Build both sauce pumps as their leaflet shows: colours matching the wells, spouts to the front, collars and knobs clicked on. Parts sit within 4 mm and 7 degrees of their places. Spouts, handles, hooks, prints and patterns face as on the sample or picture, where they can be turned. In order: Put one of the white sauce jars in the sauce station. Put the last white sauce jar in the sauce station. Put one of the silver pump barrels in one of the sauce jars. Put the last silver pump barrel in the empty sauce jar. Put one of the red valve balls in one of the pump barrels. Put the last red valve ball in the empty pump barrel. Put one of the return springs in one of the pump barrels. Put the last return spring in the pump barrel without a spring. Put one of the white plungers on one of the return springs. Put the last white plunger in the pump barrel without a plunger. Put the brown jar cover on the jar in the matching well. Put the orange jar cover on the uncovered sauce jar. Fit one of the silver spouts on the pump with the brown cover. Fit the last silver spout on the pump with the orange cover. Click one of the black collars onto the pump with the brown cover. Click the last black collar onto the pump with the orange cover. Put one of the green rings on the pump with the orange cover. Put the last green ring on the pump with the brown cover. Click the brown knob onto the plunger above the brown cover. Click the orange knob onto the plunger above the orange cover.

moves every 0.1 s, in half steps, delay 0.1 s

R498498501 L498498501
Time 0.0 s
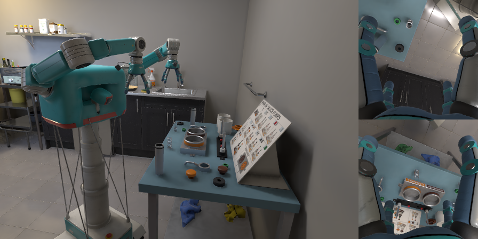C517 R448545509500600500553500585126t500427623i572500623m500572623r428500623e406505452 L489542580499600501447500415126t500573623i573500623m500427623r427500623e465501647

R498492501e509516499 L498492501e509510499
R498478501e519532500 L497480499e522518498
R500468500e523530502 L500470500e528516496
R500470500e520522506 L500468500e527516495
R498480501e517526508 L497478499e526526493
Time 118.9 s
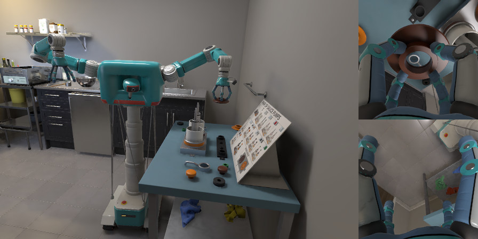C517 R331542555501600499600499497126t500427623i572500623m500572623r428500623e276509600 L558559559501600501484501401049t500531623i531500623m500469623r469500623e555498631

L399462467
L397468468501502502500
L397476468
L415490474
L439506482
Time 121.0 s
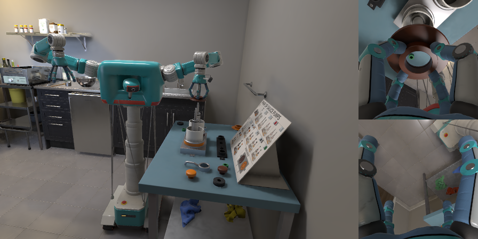C517 R331542555501600499600499497126t500427623i572500623m500572623r428500623e276509600 L531562550501600501483501401049t500531623i531500623m500469623r469500623e559507615

L498566501
L499556503
L501540502
L501528502
L500528500
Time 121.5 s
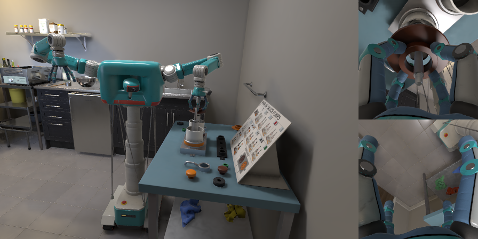C517 R331542555501600499600499497126t500427623i572500623m500572623r428500623e276509600 L531578550501600500483500401049t500531623i531500623m500469623r469500623e560510614

L498534501
L499534503
L501526502
L501514502
hold
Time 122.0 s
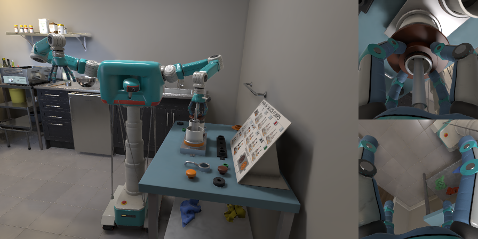C517 R331542555501600499600499497126t500427623i572500623m500572623r428500623e276509600 L531587550501600500483500401049t500531623i531500623m500469623r469500623e561513612

hold
Lt500487496i482500494m499519494r519500494
L500496500t500496499i494500499m500507499r507500499
Lt500501500i501500500m500499500r499500500
Lt500502500i502500500m500498500r498500500
Lt500503500i503500500m500497500r497500500
Lt500504500i504500500m500496500r496500500
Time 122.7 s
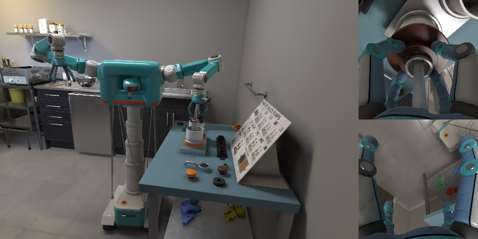C517 R331542555501600499600499497126t500427623i572500623m500572623r428500623e276509600 L531587550501600500483500401054t500533623i533500623m500466623r466500623e561513612

Lt500509500i509500500m500492500r492500500
hold
hold
Lm500497500
L501494502
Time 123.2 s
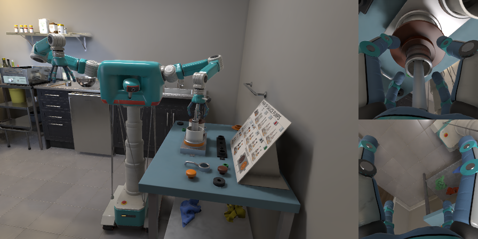C517 R331542555501600499600499497126t500427623i572500623m500572623r428500623e276509600 L531587550501600500483500401070t500542623i542500623m500459623r459500623e561513612

L501476502r499500500
L498456501
L498432501
L500414500
L500408500
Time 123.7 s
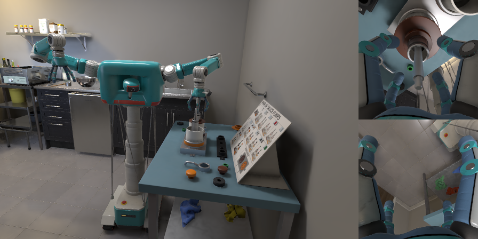C517 R331542555501600499600499497126t500427623i572500623m500572623r428500623e276509600 L531573550501600500483500401071t500542623i542500623m500458623r458500623e560509615

L500412500
L498432501
L498452501
L501474502
hold
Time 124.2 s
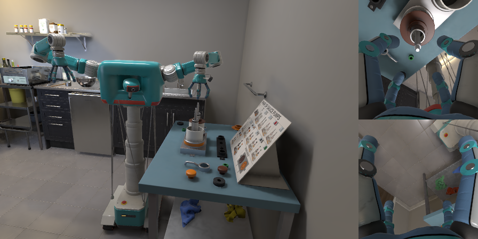C517 R331542555501600499600499497126t500427623i572500623m500572623r428500623e276509600 L531557549501600500483500401071t500542623i542500623m500458623r458500623e559507616

hold
hold
B504500502
B517500506
B531500513
B539501518
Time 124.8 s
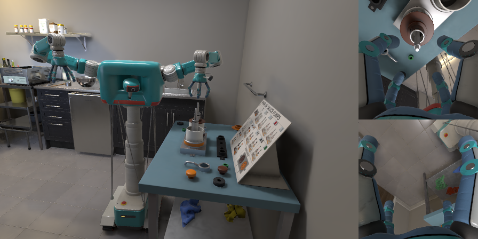C517 R331542548501600498600499498126t500427623i572500623m500572623r428500623e276509591 L532557545501600499484499401071t500542623i542500623m500458623r458500623e559506610

B539500519
B530500514
L499494510500500500500 B513501506
B496501510
B481501525
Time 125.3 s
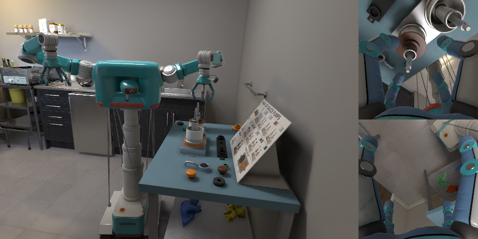C517 R335543531501600500600499502126t500427623i572500623m500572623r428500623e278509573 L535558537501600501489501401071t500542623i542500623m500458623r458500623e559507606

R502496506 L501496509 B470501544
B465501557
R501496502 B465502562
L502500499500498500500 B470503558
L501500497 B481504547
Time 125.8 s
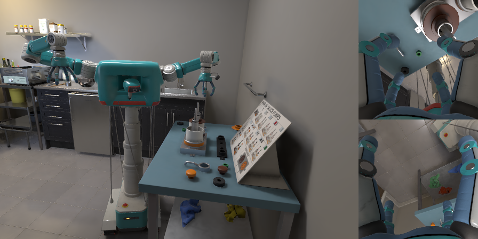C517 R345542539501600499599499516126t500427623i572500623m500572623r428500623e283509571 L542557573501600500503500400071t500542623i542500623m500458623r458500623e557507643

R501500497
hold
R498500497 L498498494500502500500
L497496499
hold
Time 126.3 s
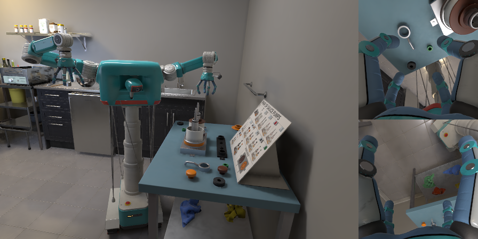C517 R350543536501600500598499522126t500427623i572500623m500572623r428500623e286509567 L545558581501600501508501400071t500542623i542500623m500458623r458500623e556507652

hold
hold
L499498498
hold
hold
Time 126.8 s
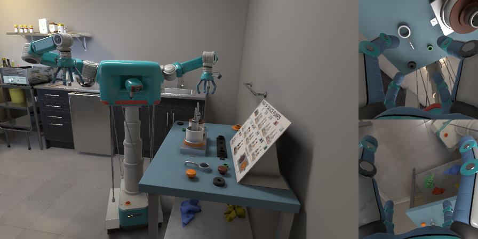C517 R350542537501600499598499522126t500427623i572500623m500572623r428500623e286509567 L545557581501600501508500400071t500542623i542500623m500458623r458500623e556507652

L524490511500506500500 B500500500
L550484523500514500500
L575478536500520500500
L591474542499526498500
L598476542500530500500
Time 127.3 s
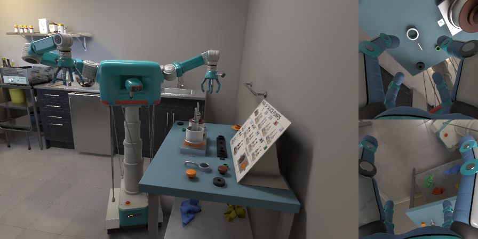C517 R350542537501600499598499522126t500427623i572500623m500572623r428500623e286509567 L557554587500600501497501400071t500542623i542500623m500458623r458500623e552501660

L599478544500532500500
L600482546499532498500
L601486547499534498500
L600492546502534499500
L599498544502534499500
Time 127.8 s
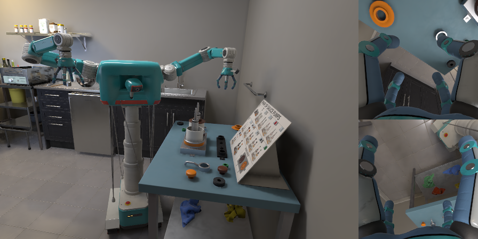C517 R350542537501600499598499522126t500427623i572500623m500572623r428500623e286509567 L584549599500600500467500405071t500542623i542500623m500458623r458500623e550499662

L598510542501534497500
L596522543501532497500
L582542536499528498500
L562560527500526500500
L537580517502520499500
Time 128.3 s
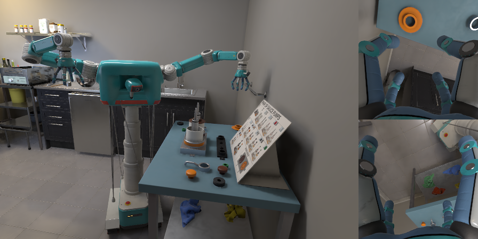C517 R350542537501600499598499522126t500427623i572500623m500572623r428500623e286509567 L609557610500600501442501419071t500542623i542500623m500458623r458500623e555506657

L514596508501512497500
L504604502
L501604502
L500608500
L500608500
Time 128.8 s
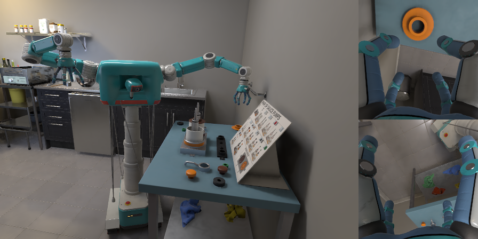C517 R350542537501600499598499522126t500427623i572500623m500572623r428500623e286509567 L612584612501600501436501423071t500542623i542500623m500458623r458500623e557513654

L498606501
L499600503
L501580502
L500556500
L500526500
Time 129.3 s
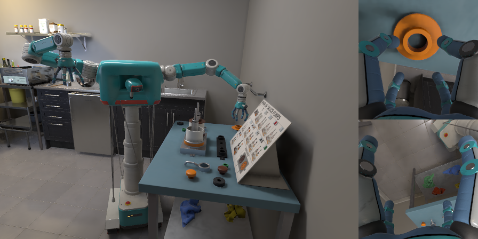C517 R350542537501600499598499522126t500427623i572500623m500572623r428500623e286509567 L612610612501600501436501423071t500542623i542500623m500458623r458500623e560524649

hold
hold
hold
hold
hold
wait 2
